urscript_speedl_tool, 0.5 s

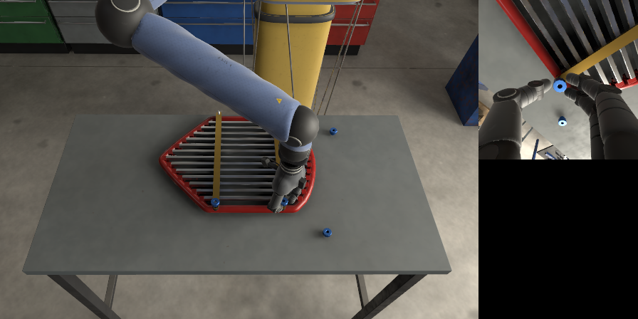R 142 960 544, 0 100 -1, 62 0 79, 25, tips 0 -24 176, 15 23 178, -15 23 178. Base. Camera 1881, 1 81 59, 100 -1 0

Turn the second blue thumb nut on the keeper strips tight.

speedl(in_tool([-0.005, 0.003, -0.001, -0.01, 0.00, -1.87]), a=5)
rq_move(213)
set_thumb([0.000, 0.000, 0.000])
set_index([0.000, 0.000, 0.000])
set_middle([0.000, 0.000, 0.000])
set_base([0.000, 0.000, 0.000])
